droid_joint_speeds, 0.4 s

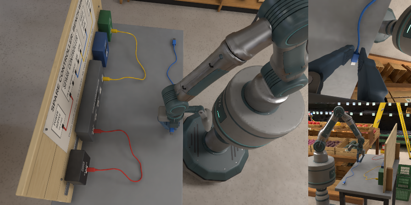R joints -21 27 123 5 38 -73, 407 157 884, -15 0 -99, -99 1 15, 16. Torso joints 164. Base. Camera 548 491 1801, -5 -43 -90, -99 -6 8

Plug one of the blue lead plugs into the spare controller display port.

[0.17, -0.01, -0.27, 0.09, 0.26, 0.41, 1.00, 0.000, 0.000, 0.000, 0.000]
